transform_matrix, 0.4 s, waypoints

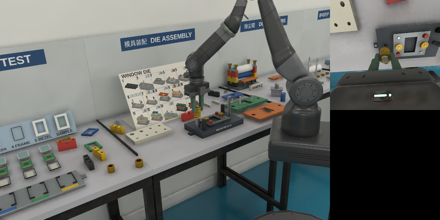R 494 -9 120, 0 0 -100, -58 -81 0, 31. Base. Camera 127 1200 600, 38 -86 -35, -92 -38 -7
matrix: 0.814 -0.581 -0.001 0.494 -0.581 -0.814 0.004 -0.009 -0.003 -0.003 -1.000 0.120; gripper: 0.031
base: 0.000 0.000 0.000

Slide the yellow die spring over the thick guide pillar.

matrix: 0.814 -0.581 0.002 0.493 -0.581 -0.814 0.002 -0.009 0.000 -0.003 -1.000 0.073; gripper: 0.000
